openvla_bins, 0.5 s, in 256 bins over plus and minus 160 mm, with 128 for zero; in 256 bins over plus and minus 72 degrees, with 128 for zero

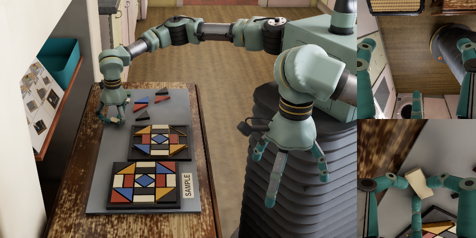R -231 12 1576, -1 85 52, 100 -4 8, 35, tips 0 -24 133, 23 13 133, -22 13 133. L 212 116 866, -1 85 52, -51 -45 73, 142, tips 0 82 147, 71 -41 147, -71 -41 147. Base. Camera 1600, 1 -85 -52

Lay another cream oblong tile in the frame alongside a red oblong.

128 128 128 128 128 128 32 128 128 127 127 127 127 132 126 127 128 128 128 128 128 128 255 128 128 128 128 128 128 128 128 128 128 128 128
